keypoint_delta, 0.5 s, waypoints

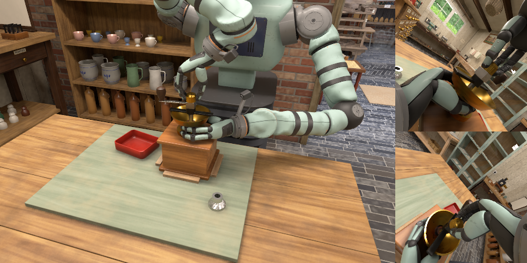R -11 274 641, 0 100 1, -98 0 21, 19, tips 14 23 105, 20 55 106, 5 54 105. L -15 353 638, -93 2 36, 36 0 93, 49, tips 13 -10 105, 17 -69 105, 3 -74 106. Base. Camera 488, 1 51 86, 100 -2 0

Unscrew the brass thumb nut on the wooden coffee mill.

R499499500475500525520500471t499513497i499492498m500495498 L500497499495505487506505517t502488499i502505500m498506499 B500500500
